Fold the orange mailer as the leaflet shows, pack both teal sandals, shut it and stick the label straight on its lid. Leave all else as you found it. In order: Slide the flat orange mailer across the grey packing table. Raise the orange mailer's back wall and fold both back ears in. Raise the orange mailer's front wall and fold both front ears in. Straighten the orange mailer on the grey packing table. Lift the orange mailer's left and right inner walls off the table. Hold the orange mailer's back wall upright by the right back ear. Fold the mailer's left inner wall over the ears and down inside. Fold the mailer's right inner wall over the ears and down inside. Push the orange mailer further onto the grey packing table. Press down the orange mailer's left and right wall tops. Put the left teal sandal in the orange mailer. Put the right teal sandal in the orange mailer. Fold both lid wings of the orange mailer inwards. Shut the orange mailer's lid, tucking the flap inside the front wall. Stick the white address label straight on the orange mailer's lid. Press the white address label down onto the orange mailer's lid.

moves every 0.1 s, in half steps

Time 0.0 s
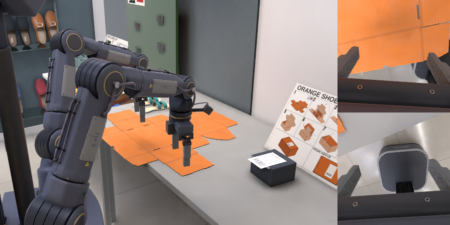C522 R510645516500600500526500404110e462563459 L470650616500600500526500404110e415564567

R499498498 L499498498
B500503501
B500510505
B500521510
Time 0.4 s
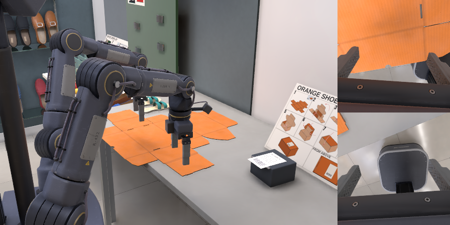C522 R509645520500600500527500404110e461563461 L468650619500600500527500404110e414564569

B500532515
B500541519
B500549523
B500556526
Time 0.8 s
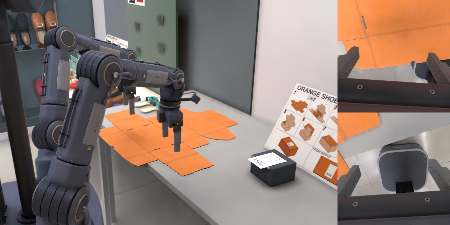C522 R503645540500600500532500405110e457563480 L457650636500600500532500405110e405564585

B500563529
B500566530
B499570532
B499569532
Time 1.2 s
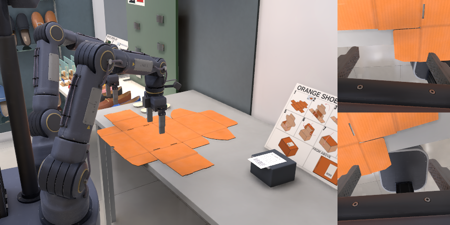C522 R486645579500600500542500409110e449563511 L431651671500600500541500409110e387564611

B499569532
B500566531
B500560528
B500554525
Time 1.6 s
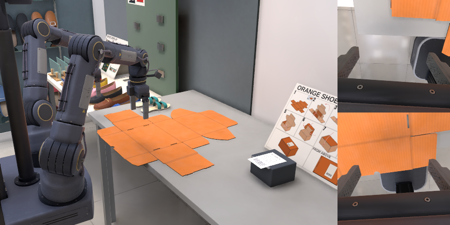C522 R469645612500600500549500413110e437563541 L405651698500600500549500413110e366564635

B500547522
B500538518
B500529514
B500518509
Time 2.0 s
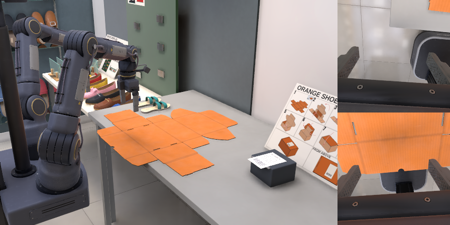C522 R458645629500600500554500416110e429563559 L390651712500600500554500416110e353564648

B500508504
hold
hold
hold
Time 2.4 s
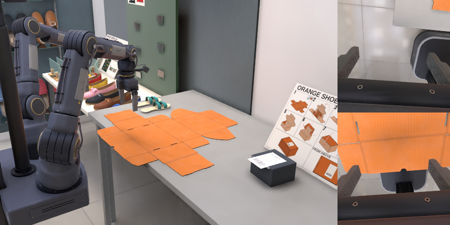C522 R457645630500600500554500416110e428563561 L390650713500600500554500416110e351564650

hold
hold
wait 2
R499504498
R499510498e501514502 L499496498e499510498
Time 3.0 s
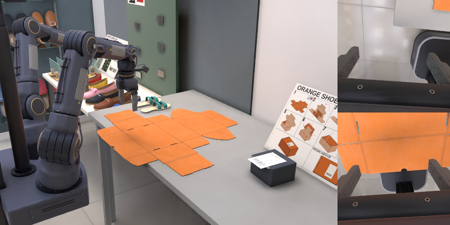C522 R457645630500600500554500416110e428563561 L389650713500600500554500416110e351564650

R501520497e500524500 Le497520495
R500526496e500532500 Le496528493
R498530497e500534500 Le498530492
R499536498e500538500 Le498534492
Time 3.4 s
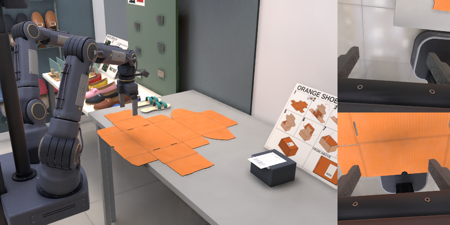C522 R457650630500600500554500416110e428569561 L389650713500600500554500416110e351569649

R501536497e501540502 Le496536493
R501536497e501540502 Le497536495
R499534498e500538500 Le497534495
R499530498e501532502 L501498497e498530497
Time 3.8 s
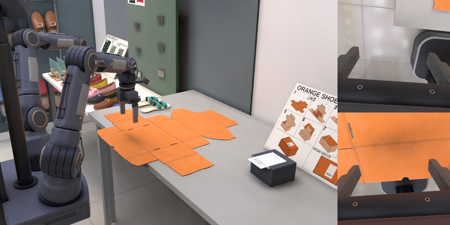C522 R457659630500600500554500416110e428577561 L389650713500600500554500416110e350576647

R499522498e500524500 Le499524498
R500516496e500518500
hold
hold
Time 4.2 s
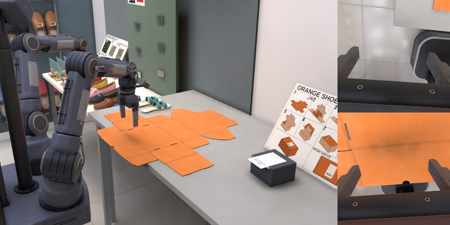C522 R457663630500600500554500416110e428581561 L389650713500600500554500416110e349580647

hold
R499500498
hold
R503500498500500500485 L503500496500500500475
R540498485505500493500 L543500492505500493500
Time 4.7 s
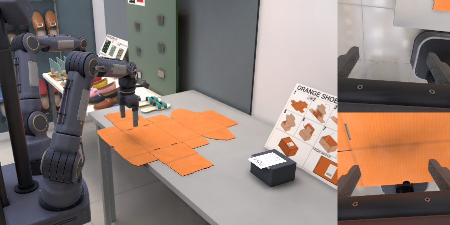C522 R457663630500600500554500416110e428581561 L390650713500600500554500416110e350580647

R587498467512500484471 L597498485512500484460
R615498456514500480500 L628496479515500478460
R622498452513500479460 L636496476516500475460
R621498455513500479466 L635498479514500476462
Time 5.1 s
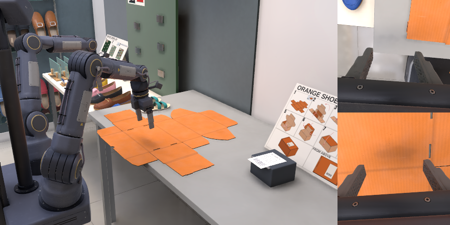C522 R476663623511599507554500416093e433579554 L410650710512599508554500416065e353580647

R620498456515500478467 L632498478515500478460
R620498456515500478500 L632504478515500478471
R620500453513500479493 L630512478514500480484
R614510454508500486500 L619536479508500486500
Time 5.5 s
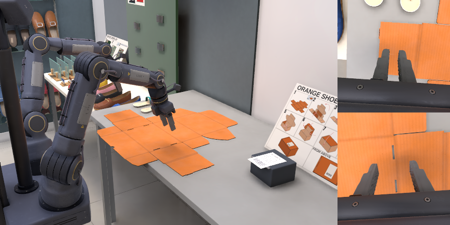C522 R505663613528594518554500416050e439579548 L442652705528594519554500416013e361582651

R612524455505500493500 L611560481
R610534454503500496500 L605576482
R608540455 L600582483
R583558465 L576590485
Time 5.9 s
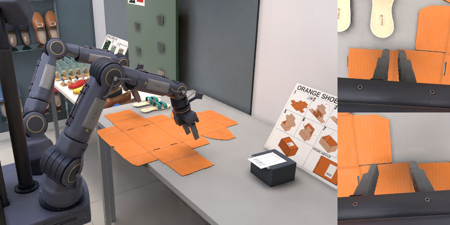C522 R528669603531593520554500416050e452585547 L465666701531593520554500416013e378589657

R560582473 L553602488
R531574485 L527586494502500499500
R509544495 L508550498
R497518499 L497522499
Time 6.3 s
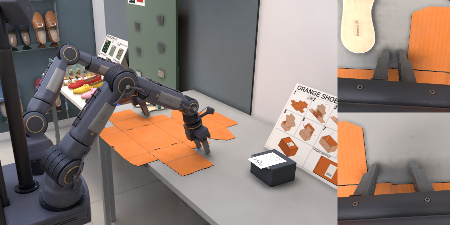C522 R537683600531593520554500416050e460592550 L472683699531593520554500416013e388595660

hold
hold
R482502496 L489502485
R467500494 L482500471
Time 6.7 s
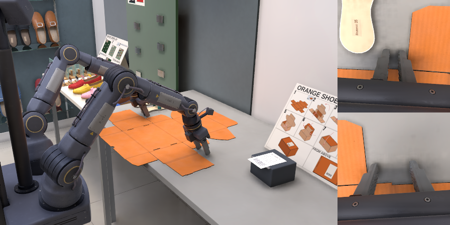C522 R536684600532593520554500416049e460591549 L472684699532592521554500416013e388595659

R453500478500500500500 L470500459
R449498462 L459500452
R443498443500502500500 L447500443
R436500431 L439500433
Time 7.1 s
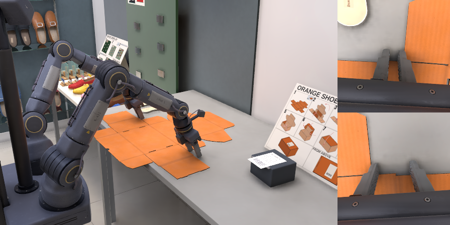C522 R526683593532592520554500416050e453585544 L464683689532593521554500416013e382589655

R431500426 L435500429498502501500
R434500432 L437500432
R446500445498502501500 L449500446
R465498462500500504500e480488472 L462496462500500500508
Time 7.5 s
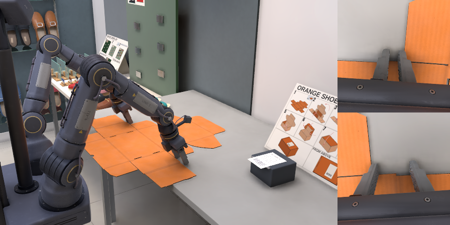C522 R513684579533592520553500415050e445578532 L452684676532593520553500415013e373582648

R494480485514494517500e509500458 L456482470501500502500
R516460500528488530500 L437466466499500503520
R526456513536484535500 L416472458
R524468523538482536503 L401490450498502501525
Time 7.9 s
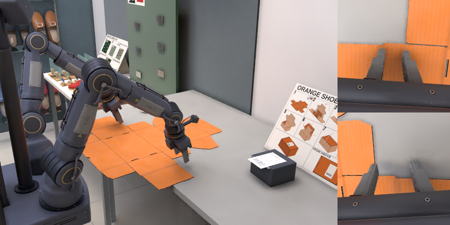C522 R514678578514592538557524421050e450580523 L439679669531593520553500415033e359577642

R522478527538482536500 L395502449497502504500
R522480527540482535504 L396504450497500504506
R522482527540482535500 L416514460
R521482525538482536505 L440526472499500503500
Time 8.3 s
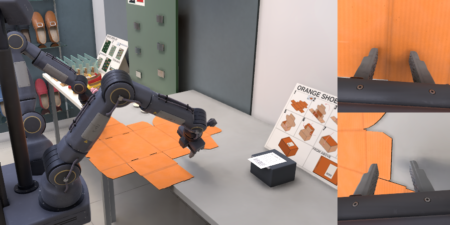C522 R518674583489580559557554438050e464590521 L420680660530593519553500415050e341576634

R521482525538482536500 L468530484
R521480525538482536506 L487526493
R522478522538484536500 L498524501
R521480520536484535500 L501522502
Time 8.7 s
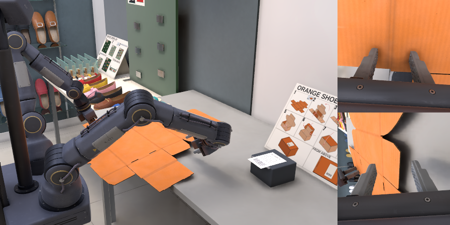C522 R524669589459550576543584468056e480607521 L414686657529594518553500415050e343576635

R511488512523490521500 L501512502
hold
hold
hold
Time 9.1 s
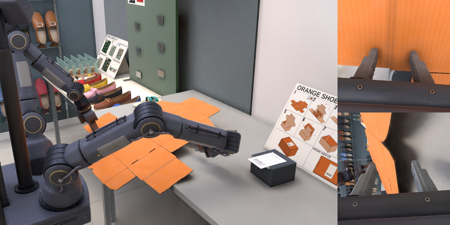C522 R526668590452538579536591479056e485615522 L415688657529594518553500415050e344576635

hold
hold
hold
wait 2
R482502526501498497494
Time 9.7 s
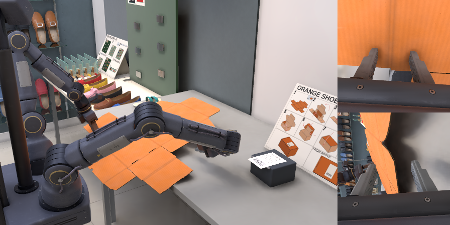C522 R526668590452538579536591479056e485615522 L415688657529594518553500415050e344576635

R467508548502494495491
R463512553
R469514543501498497488
R473516538
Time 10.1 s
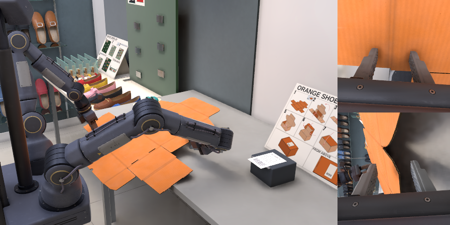C522 R519670600450538578539590481046e484613526 L415688657529594518553500415050e344576635

R476514534500500500476
R480500522
R489484509500500500470
R492478502
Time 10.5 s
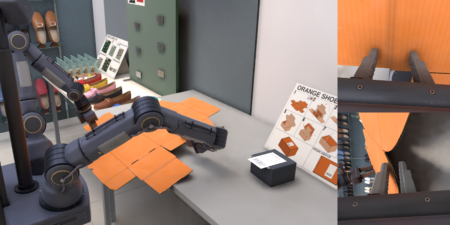C522 R516671605450538578539590481009e483612527 L415688657529594518553500415050e344576635

R493480499
R495486498
L497496502499500498534
L488460507494500497500
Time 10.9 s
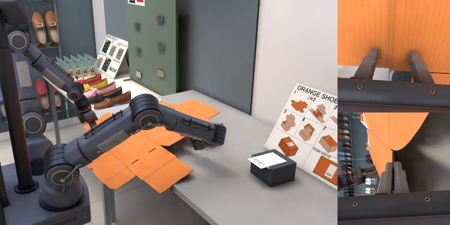C522 R515668606451538578539590481002e482610526 L415687657529594518553500415050e344576635

L479420512488504495526
L500408504475510489500
L535422492460514481507
L562432488450518476500
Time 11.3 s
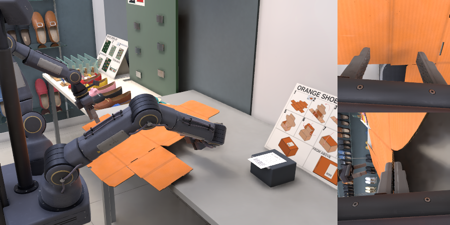C522 R514668605450538578539590481002e482610527 L415671658537593499547481414067e333577629

L570436490447518475490
L574442502449518474500
L579452513449518474496
L585478533451518475500
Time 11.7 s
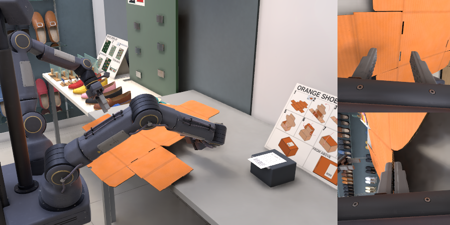C522 R515668605450538578539590481002e482610527 L431659658549578461529443424053e348576638

L593502555455516477500
L595522571459514480500
L590532578462512482497
R499498498 L585536578465510483500
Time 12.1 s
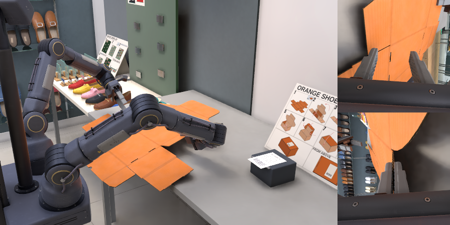C522 R515668605450538578539590481002e482610527 L449661670553557437513421440050e376590659

L584536576468510484500
L562528557475508489500
L528516525
hold
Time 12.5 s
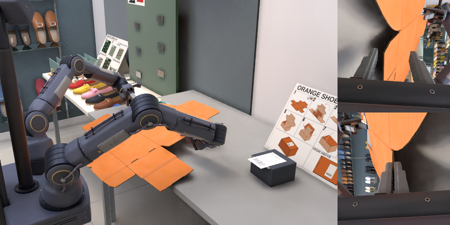C522 R515668606450538578539590481002e482610527 L464667684552538424502410457050e389610673

hold
hold
hold
hold
R501498497
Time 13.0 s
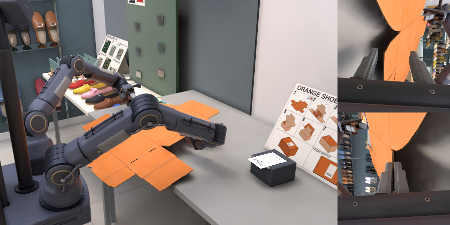C522 R515668605450538578539590481002e482610527 L464667683553538424502410457050e389610673

hold
hold
hold
L514518472496498497495
L531538446494498497494
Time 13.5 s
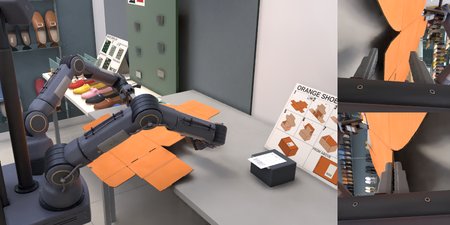C522 R515668605450538578539590481002e482610527 L465669682554537424502409458050e390610673

L538538437495500498500
L532524447
L518502467500500500477
L503486485500500500460
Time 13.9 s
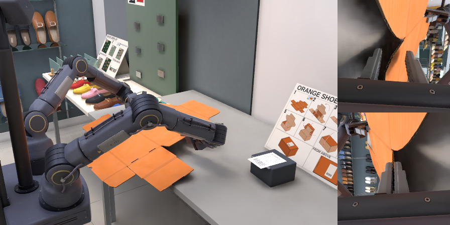C522 R515668605450538578539590481002e482610527 L472674671554534423501408460030e393610671

L496476493500500500470
L498476492
L498488497
hold
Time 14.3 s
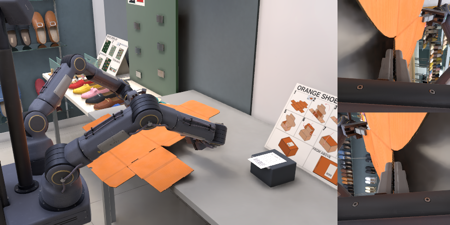C522 R515668605450538578539590481002e482610526 L471670670554534423501408460002e392608670

hold
hold
hold
L497496499
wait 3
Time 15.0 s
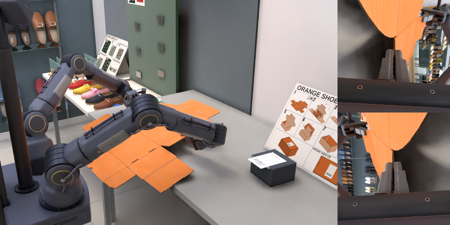C522 R515668605450538578539590481002e482610526 L471670670554534423501408460002e391607670

R493492495511498482500 L494484494516500488500
R487484489522496465500 L490470490531502473500
R480478484527494458500e474466471 L487468485535506464500
R479482482527494458500 L488478486531510462500
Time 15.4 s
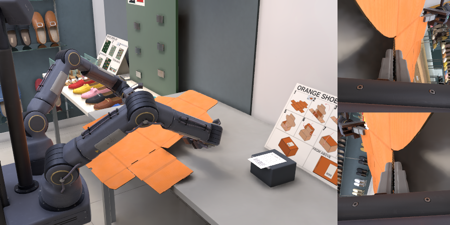C522 R513665603457537583555583492002e479605521 L470666668559537428487417446002e386601667

R479488482528490459500 L486484487528514459500
R479492482529484461500 L484490488523518459500
R476498481531480462500 L481494487522522458500
R476498481531480462500 L481498487521524456500
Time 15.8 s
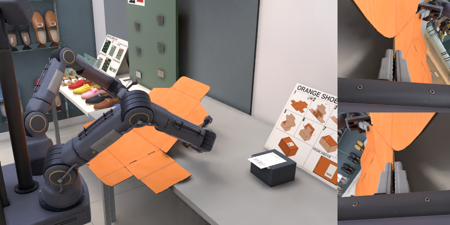C522 R509663600460528588575565513003e477603514 L467663666562529427458434438003e381600668

R473496481529478461500 L479496487524524457500
R471494482528478459500 L476494486527524458500e497506506
R471492482525476458500 L472492483528524459500
R471494482524476457500 L471492482529522461500
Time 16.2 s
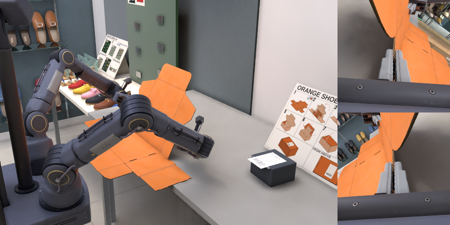C522 R504662596455520587585538536003e477605510 L462662663559520421431461439003e379602671

R471496482523478455500 L471494482530522463500
R471498482521480456500 L471496482532522464500
R471502482517484453500 L470500480533516465500
R470506480516490452500 L468504479537510463500
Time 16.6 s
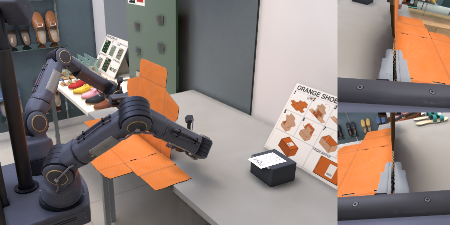C522 R498660592448519584585504552003e475604506 L456660659553519417417495445002e375601671

R468510479516498452500 L468508479538504465500
R469514478517502449500 L468512479539500464500
R470520480517504449500 L468516479539498464500
R474522482515504453500 L471518482536496466500
